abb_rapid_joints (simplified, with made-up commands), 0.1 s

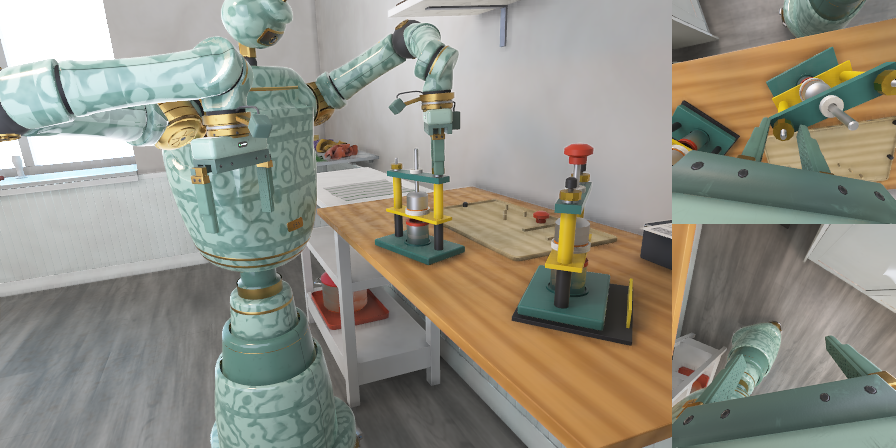R joints 136 81 -119 134 -116 114 -165, 327 -335 1081, 1 0 -100, 0 -100 0, 110. L joints 127 19 -121 93 143 -84 112, 485 90 1085, 1 0 -100, -45 89 0, 38. Torso joints 350. Base. Camera 811 -784 1241, -54 79 -28, 83 55 -7
T_ROB_R: MoveAbsJ [135.7,80.9,-118.5,134.5,-116.2,113.6,-165.0], v10, fine, tool0;
T_ROB_R: g_MoveTo 110.0;
T_ROB_L: MoveAbsJ [127.3,19.2,-120.8,93.5,143.4,-84.3,112.3], v10, fine, tool0;
T_ROB_L: g_MoveTo 37.9;
Set_torso [349.9];
Set_base [0.0,0.0,0.0];

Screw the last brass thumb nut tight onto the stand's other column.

T_ROB_L: MoveAbsJ [128.0,18.9,-121.7,93.8,143.4,-83.0,138.8], v40, fine, tool0;
Set_base [0.0,-0.1,0.0];
